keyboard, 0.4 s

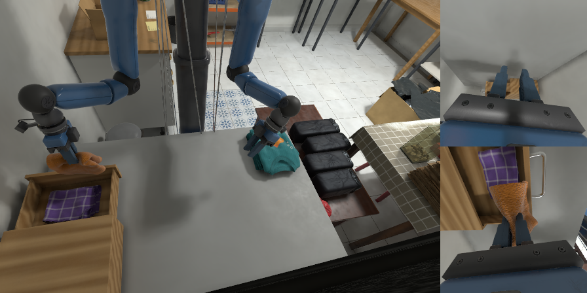R -420 650 391, 5 98 -18, -23 18 96, 14. L 186 690 488, -48 82 -31, 35 -15 -92, 27. Base. Camera 900, 8 81 59, 99 -10 0

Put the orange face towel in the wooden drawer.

R> a51 s33 i1 x3
